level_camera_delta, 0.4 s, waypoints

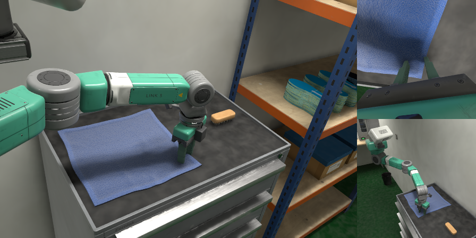R 91 623 729, 0 100 0, 52 0 86, 38. Base. Camera 640, 6 56 82, 99 -11 0

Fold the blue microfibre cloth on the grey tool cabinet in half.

R497502496500500500485 B500500500
